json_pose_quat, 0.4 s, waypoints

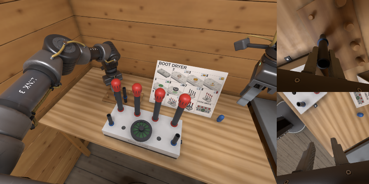R 409 -270 423, 0 -1 -100, 84 -54 0, 34. L 669 246 126, 0 0 -100, 67 -74 0, 21. Base. Camera 130 11 695, 68 10 -73, 14 -99 0
{"right": {"position": [0.409, -0.270, 0.423], "rotation": [0.003, 0.878, 0.480, -0.001], "gripper": 0.034}, "left": {"position": [0.669, 0.246, 0.126], "rotation": [0.001, 0.933, 0.360, 0.001], "gripper": 0.021}, "base": [0.000, 0.000, 0.000]}

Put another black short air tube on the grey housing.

{"right": {"rotation": [0.002, 0.878, 0.479, -0.001]}, "left": {"position": [0.656, 0.250, 0.199], "rotation": [-0.002, 0.933, 0.359, 0.006], "gripper": 0.000}}
